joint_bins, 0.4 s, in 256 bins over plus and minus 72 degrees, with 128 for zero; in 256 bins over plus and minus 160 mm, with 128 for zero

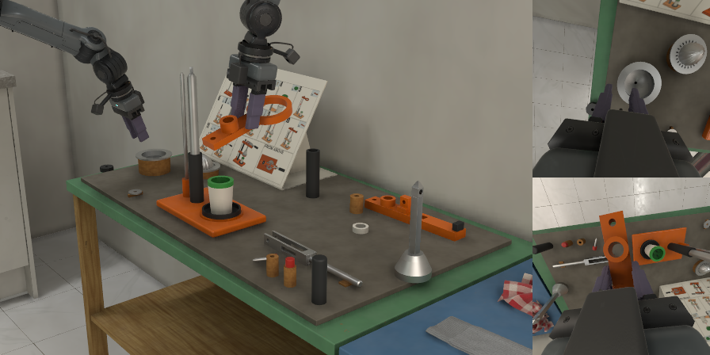R joints 78 49 -102 119 -71 -8 -26, 341 -189 1067, -12 12 -99, -7 99 13, 38. L joints -2 51 -23 87 -37 -33 70, 419 430 882, 34 1 -94, 0 -100 -1, 32. Torso joints 642. Base. Camera -523 -1416 1467, 56 76 -33, 80 -60 -1

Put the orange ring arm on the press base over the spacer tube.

128 125 136 132 131 135 185 0 129 127 127 126 128 128 127 88 128 128 128 128
